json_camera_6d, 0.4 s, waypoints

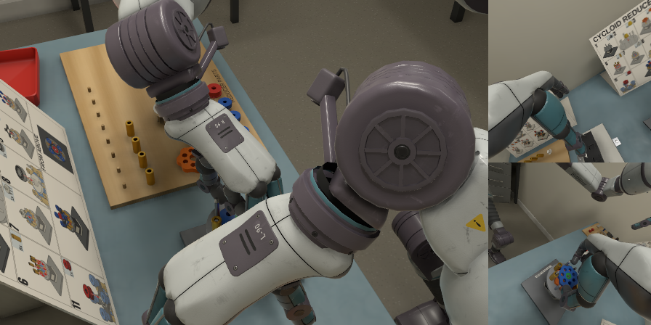R -3 69 823, 1 71 71, 71 49 -50, 36, tips 23 19 141, 23 97 142, 9 54 92. L -15 152 539, -1 70 71, 93 -26 27, 119, tips 22 14 152, 30 -130 154, 6 -130 154. Camera 1538, 1 -70 -72
{"right": {"position": [-0.003, 0.069, 0.823], "rotation": [0.699, -0.510, 0.501, 0.715, 0.492, -0.496], "gripper": 0.036, "thumb": [0.023, 0.019, 0.141], "index": [0.023, 0.097, 0.142], "middle": [0.009, 0.054, 0.092]}, "left": {"position": [-0.015, 0.152, 0.539], "rotation": [-0.374, -0.665, 0.647, 0.927, -0.263, 0.266], "gripper": 0.119, "thumb": [0.022, 0.014, 0.152], "index": [0.030, -0.130, 0.154], "middle": [0.006, -0.130, 0.154]}}

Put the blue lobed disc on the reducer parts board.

{"right": {"position": [-0.004, 0.077, 0.830], "rotation": [0.699, -0.508, 0.503, 0.715, 0.492, -0.497], "gripper": 0.028, "thumb": [0.024, 0.024, 0.134], "index": [0.024, 0.092, 0.135], "middle": [0.009, 0.054, 0.092]}, "left": {"position": [-0.015, 0.152, 0.539], "rotation": [-0.374, -0.664, 0.647, 0.927, -0.263, 0.266], "gripper": 0.119, "thumb": [0.022, 0.014, 0.152], "index": [0.030, -0.130, 0.154], "middle": [0.006, -0.130, 0.154]}}
